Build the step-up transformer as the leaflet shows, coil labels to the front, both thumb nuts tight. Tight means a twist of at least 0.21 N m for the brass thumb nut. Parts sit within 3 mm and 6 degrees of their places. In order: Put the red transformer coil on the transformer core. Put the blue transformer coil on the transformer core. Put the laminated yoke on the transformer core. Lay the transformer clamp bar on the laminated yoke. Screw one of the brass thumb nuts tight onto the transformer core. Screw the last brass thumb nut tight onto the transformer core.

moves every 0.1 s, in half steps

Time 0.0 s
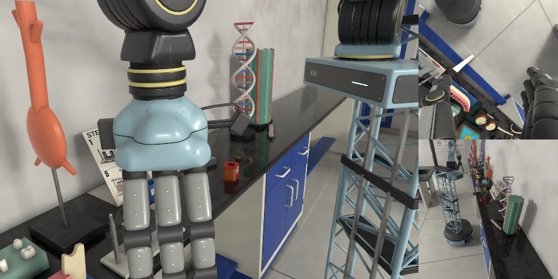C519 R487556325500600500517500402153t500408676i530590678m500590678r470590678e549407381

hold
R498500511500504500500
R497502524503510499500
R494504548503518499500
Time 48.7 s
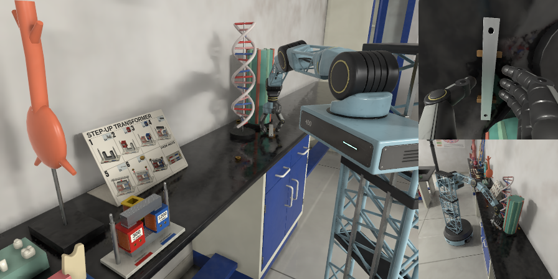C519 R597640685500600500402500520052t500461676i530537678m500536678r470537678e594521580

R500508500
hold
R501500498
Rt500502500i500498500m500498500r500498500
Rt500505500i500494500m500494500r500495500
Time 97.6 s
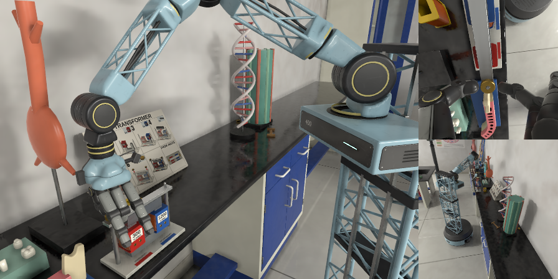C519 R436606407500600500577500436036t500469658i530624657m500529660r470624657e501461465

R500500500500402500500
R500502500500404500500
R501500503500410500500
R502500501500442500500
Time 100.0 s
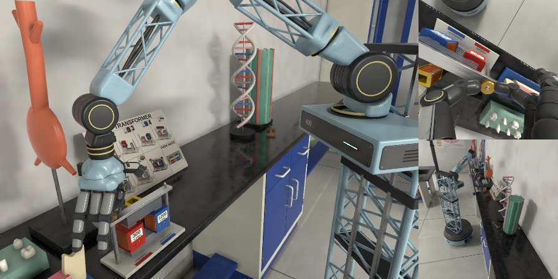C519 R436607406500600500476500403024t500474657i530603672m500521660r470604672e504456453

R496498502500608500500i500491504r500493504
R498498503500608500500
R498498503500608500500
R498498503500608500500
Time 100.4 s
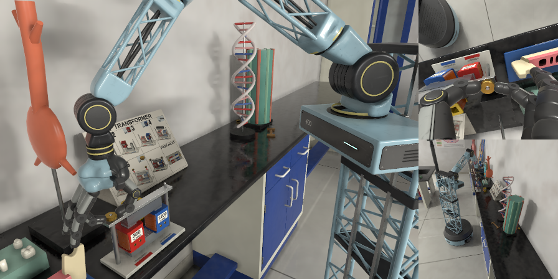C519 R436607407500600500415500447024t500474657i530595675m500521660r470598675e507453442

R498498503500610500500
R498498503500610500500
R500498504500610500500
R501498503500608500500
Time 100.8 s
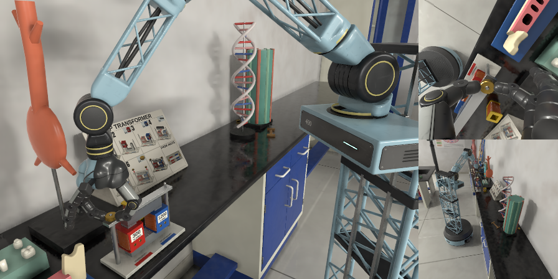C519 R435607407500600500403500523024t500474657i530595675m500520660r470598675e510452431

R501500503500608500500e513500456
R501500503500608500500
R501498503500610500500
R501500503500610500500
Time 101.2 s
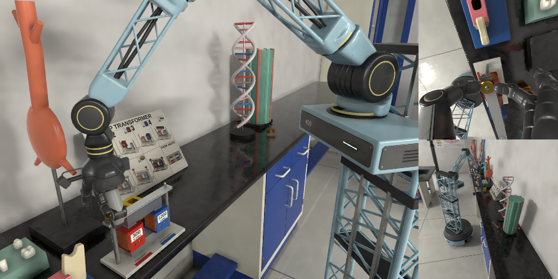C519 R435607407500600500447500585024t500474657i530595675m500520660r470598675e512452421

R502500501500608500500
R502498501500592500500
R500500500500552500500
R500500500
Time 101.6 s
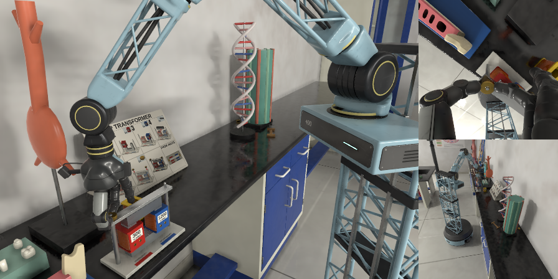C519 R436607407500600500497500600023t500474657i530595675m500520659r470598675e515454412

R500498500500500500500t500506498i500499501m500491496r500499500
Rt500504499m500494498
Rt500502500m500497499
Rt500501500i500500499m500499500r500501500
R500500500500496500500t500500499m500500499
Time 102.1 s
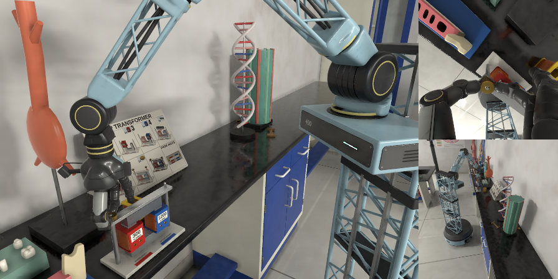C519 R436607407500600500496500600025t500473658i530594676m500521660r470598675e515453412

R500500500500492500500t500499499i500501499m500500499
R500500500500478500500m500500499
R500500500500456500500t500498500m500501500
R500500500500430500500t500496500i500502499m500504500r500502499
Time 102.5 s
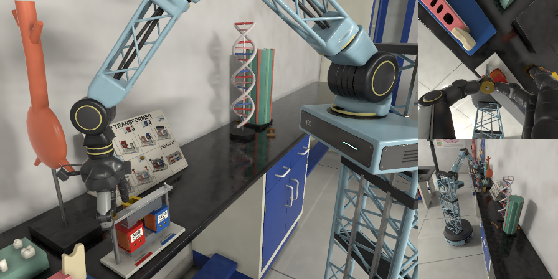C519 R435607407500600500474500596028t500472657i530595675m500523660r470598675e514453414

R499500502500408500500i500512494m500507500r500513492
R499500502500396500500t500498500i500521489r500519488
R500498500500390500500i500518490m500503500r500519487
R500498500500388500500i500516489r500513490
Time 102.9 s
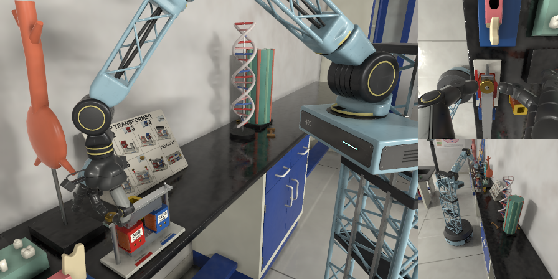C519 R435607407500600500415500553037t500469657i530615665m500529660r470617663e512452424

R500498500500390500500i500510492r500508493
R500500500500390500500r500505495
R501500498500390500500i500504497
R500500500500390500500r500502498
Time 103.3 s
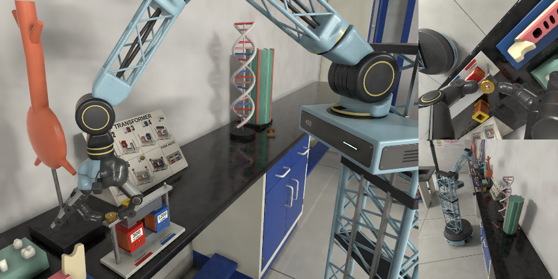C519 R435607407499600500403499477037t500469657i530624657m500529660r470623658e509452434

R500500500501390498500i500501499
R502500501501390498500
R503500499500390500500i500502498e483512562
R503500499500392500500
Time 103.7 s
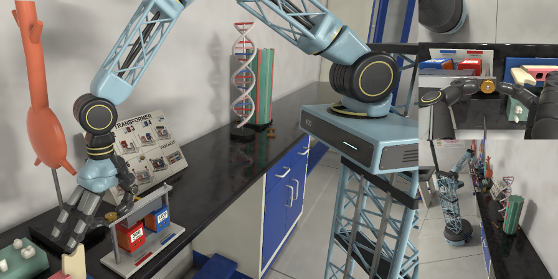C519 R436607407499600500448500415037t500469657i530622659m500529660r470624657e506454446

R502500501500394500500
R500500500501394498500
R500500500501394498500
R502500501500396500500
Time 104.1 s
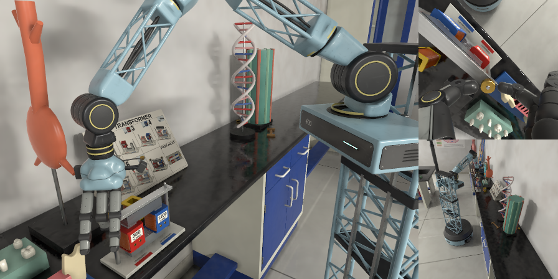C519 R436607407500600501521501402037t500469657i530623659m500529660r470624657e503457456

R502500501500398500500
R503500499500400500500
R500502500500402500500
R499500502500402500500
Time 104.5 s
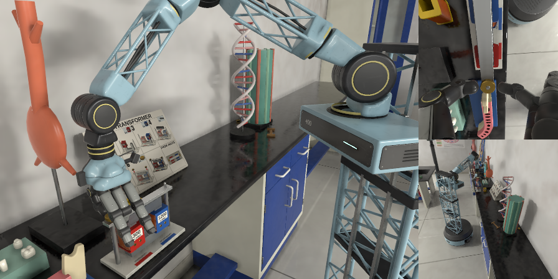C519 R436607407500600500580501440037t500469657i530623659m500529660r470624657e501461466

R501500503500402500500e488532549
R502500501500404500500
R502502501500418500500
R500500500500454500500
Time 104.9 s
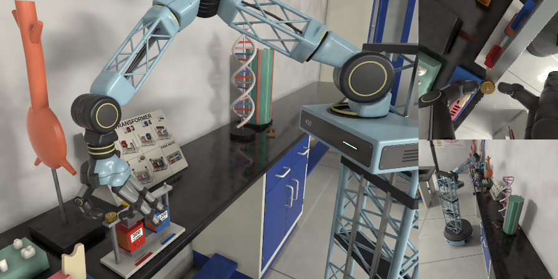C519 R436607407500600500600500499037t500469657i530623659m500529660r470624657e499467475

hold
R500500500500500500500
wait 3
Rt500501500i500502498m500499500
Rt500505500m500496500
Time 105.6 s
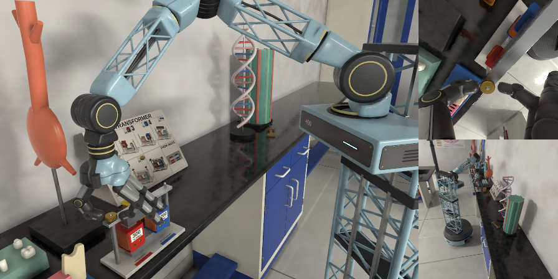C519 R436607407500600500600500500036t500469657i530622659m500528660r470624657e499467475

Rm500495500
R501500498500504500500m500495500
R501500498500520500500t500500501m500495500
R501500498500542500500t500498500m500495500
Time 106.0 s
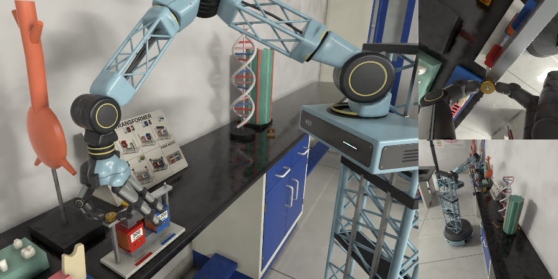C519 R436607407500600500600500491027t500472658i530622660m500523660r470624657e499467475

R501500498500568500500m500499500
R499498497500588500500t500501499i500502498m500498499r500498502
R498498499500598500500t500504498i500498501m500495497r500495504
R498498499500600500500t500505498i500494505m500493496r500493506e509478463
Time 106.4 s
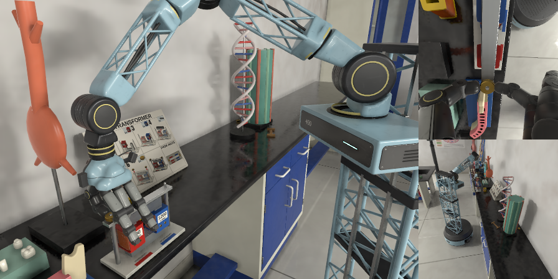C519 R436607407500600500576500435025t500473657i530618663m500521659r470621659e500462467

R498498499500600500500i500492506r500492506
R499500502498602499500t500504499i500494504m500493497r500492506
R498498499498602499500i500496503r500492506
R499498502500604500500t500504499i500499501r500492505
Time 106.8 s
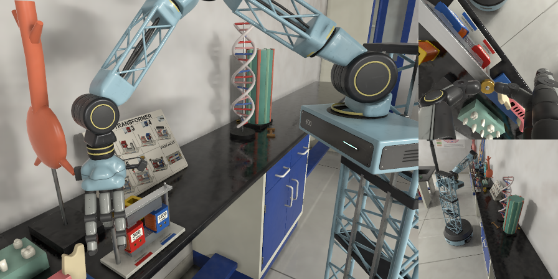C519 R436607406500600500513500401024t500474657i530607671m500521659r470612667e502458459

R499498502500604500500m500492498r500492505
R499498502500606500500r500492505
R499500502500608500500m500492497r500492505
R499500502500608500500r500492504
